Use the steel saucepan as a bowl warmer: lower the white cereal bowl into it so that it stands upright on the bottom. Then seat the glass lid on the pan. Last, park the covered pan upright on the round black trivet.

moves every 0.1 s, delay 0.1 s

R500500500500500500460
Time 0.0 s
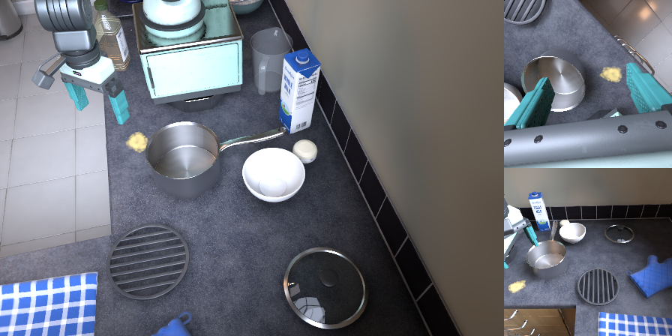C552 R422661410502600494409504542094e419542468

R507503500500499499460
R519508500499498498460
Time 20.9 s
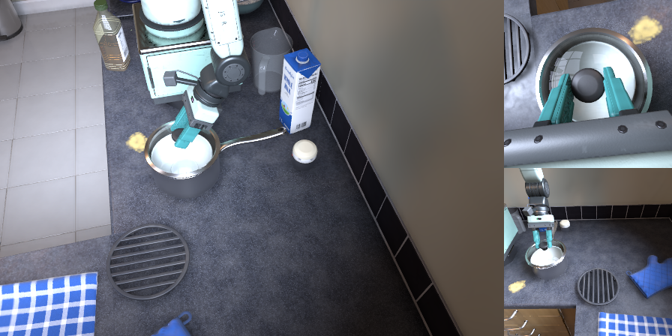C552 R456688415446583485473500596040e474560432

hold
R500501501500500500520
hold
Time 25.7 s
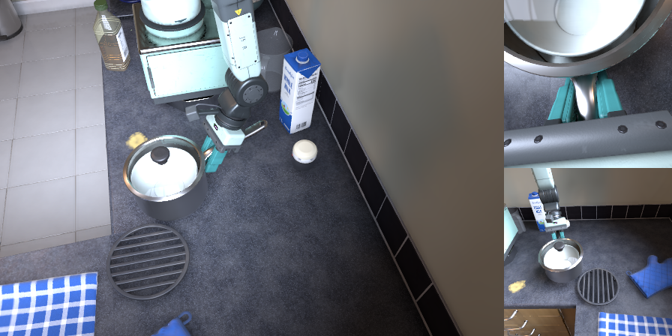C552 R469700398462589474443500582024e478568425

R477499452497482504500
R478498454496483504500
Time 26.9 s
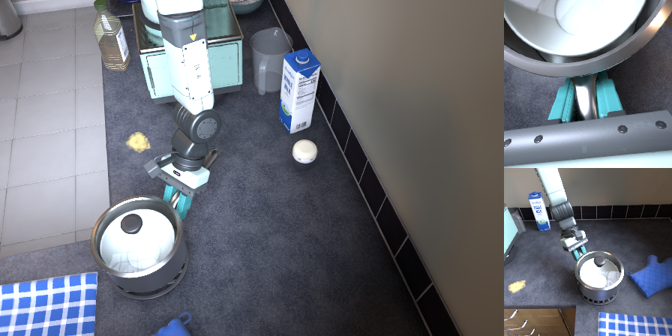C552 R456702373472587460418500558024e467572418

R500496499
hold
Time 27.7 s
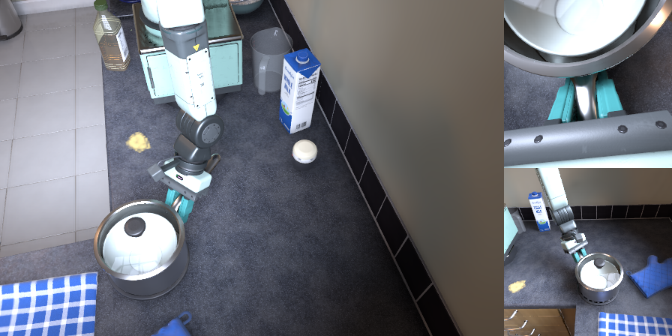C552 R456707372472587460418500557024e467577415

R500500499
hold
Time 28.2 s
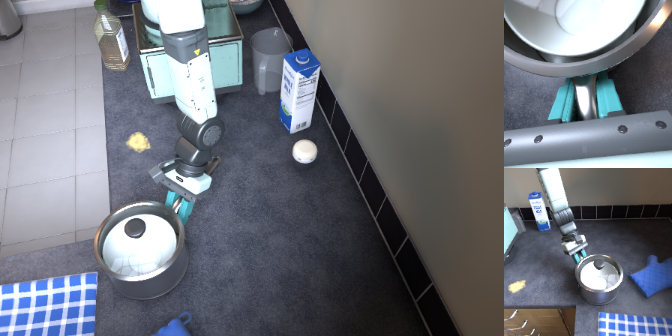C552 R456708372472587460418500558027e466577415

hold
hold
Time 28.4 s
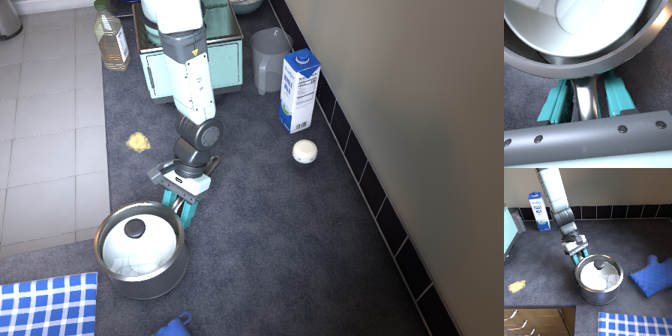C552 R456708372472587459418500557045e466577415

R502497503
R505489507
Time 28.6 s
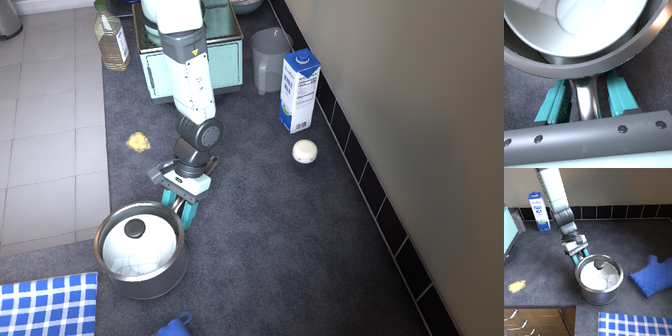C552 R457706373472587459418500557045e466577415

R507480511
R508474513
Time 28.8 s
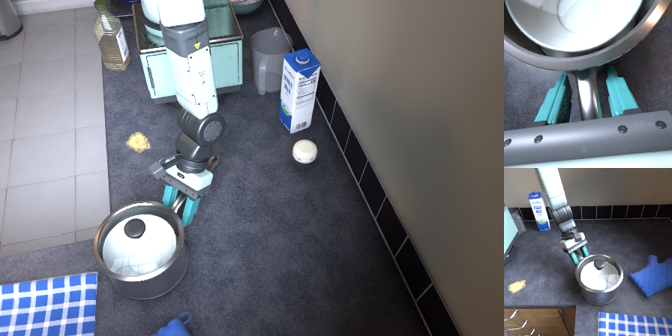C552 R458701375472587459418500557045e467573418

R508468512
R507463511
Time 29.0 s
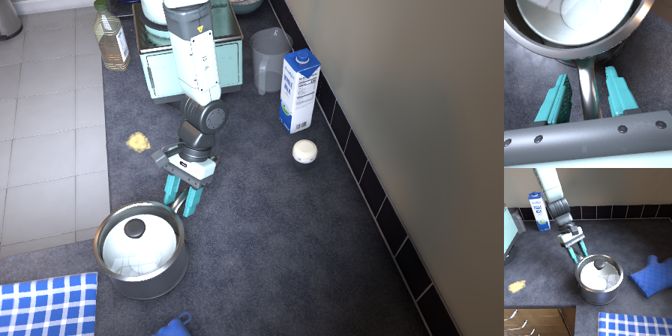C552 R460694378472586459418501557045e469567423

R506461509501500500540
R506462508501500500540
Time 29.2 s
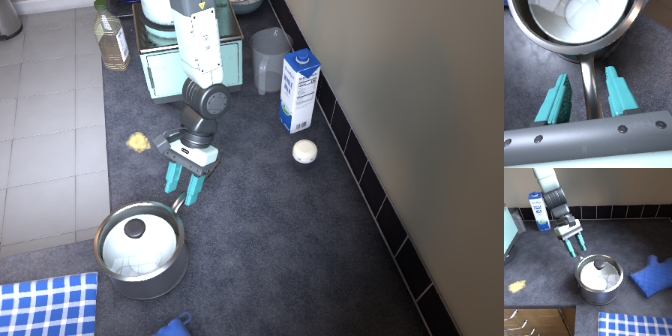C552 R462686379472587459418500557045e470560430

R505468506500500500540
R503477505500500500540
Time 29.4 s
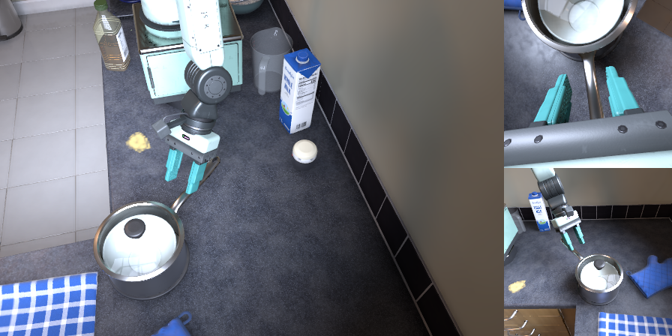C552 R462680381472587459418501557061e469555436

R501486503500500500533
hold
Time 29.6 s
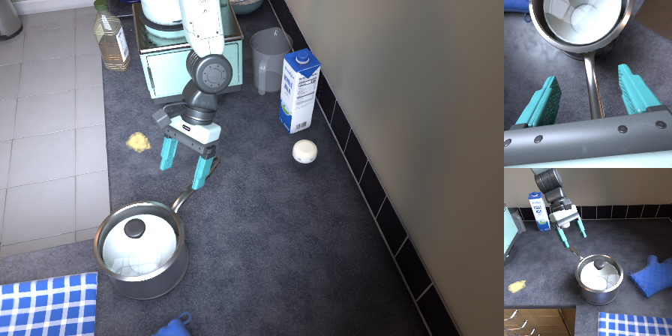C552 R463677381472587459418501557090e469552439

hold
hold
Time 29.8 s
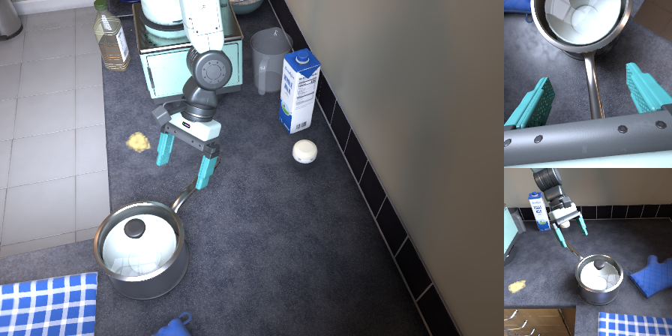C552 R463677381472587459418501557094e469552439

hold
hold
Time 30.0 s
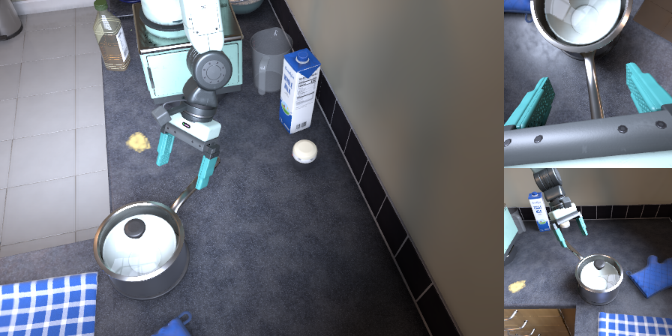C552 R463677381472587459418501557094e469552439

hold
hold
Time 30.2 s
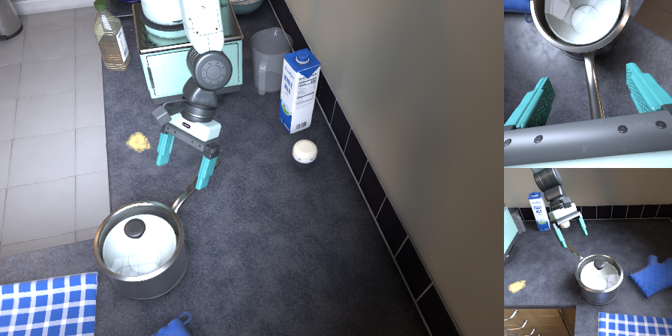C552 R463677381472587459418501557094e469552439

hold
hold
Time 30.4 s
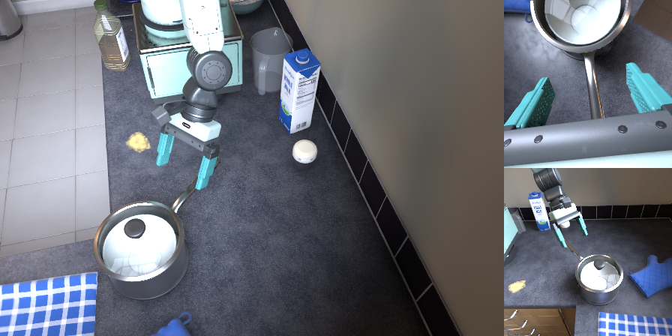C552 R463677381472587459418501557094e469552439

done
